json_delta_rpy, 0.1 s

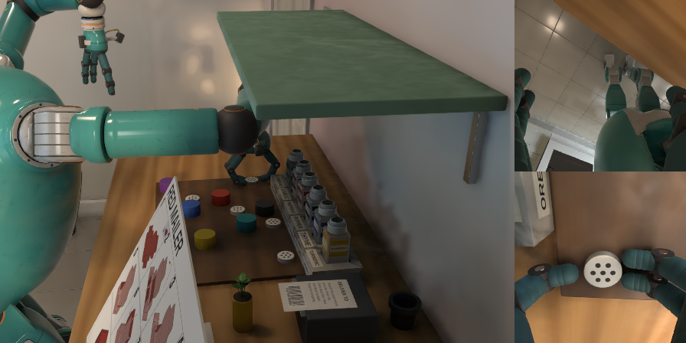R 539 -203 8, -1 0 -100, -93 37 1, 37, tips 0 -28 129, 12 26 130, -12 26 130. L 320 196 219, 0 0 -100, 0 -100 0, 126, tips 0 75 145, 12 -74 147, -12 -74 147. Base. Camera -258 -1277 617, 55 73 -40, 80 -60 0

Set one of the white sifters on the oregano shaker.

{"right": {"position": {"x": 0.8, "y": -0.6, "z": 2.0}, "grip": 0.23}}
